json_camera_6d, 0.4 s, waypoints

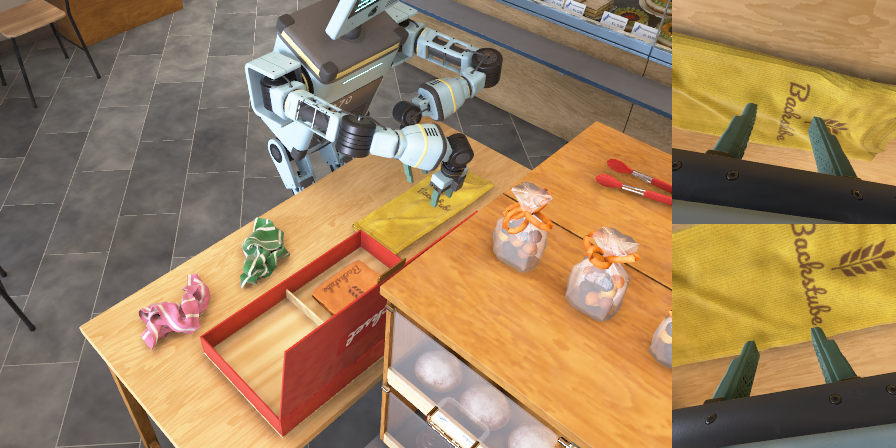R 323 -80 2010, -11 62 77, 76 -45 47, 56. L 260 -159 2095, 21 84 50, 76 -47 46, 56. Base. Camera 1433, -2 -72 -69
{"right": {"position": [0.323, -0.080, 2.010], "rotation": [-0.642, -0.638, 0.425, 0.759, -0.452, 0.468], "gripper": 0.056}, "left": {"position": [0.260, -0.159, 2.095], "rotation": [-0.615, -0.280, 0.737, 0.758, -0.465, 0.457], "gripper": 0.056}, "base": [0.000, 0.000, 0.000]}

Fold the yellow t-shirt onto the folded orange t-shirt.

{"right": {"position": [0.331, -0.035, 2.066], "rotation": [-0.641, -0.637, 0.428, 0.760, -0.452, 0.466], "gripper": 0.056}, "left": {"position": [0.254, -0.101, 2.135], "rotation": [-0.615, -0.277, 0.738, 0.758, -0.468, 0.455], "gripper": 0.056}, "base": [0.000, 0.000, 0.000]}
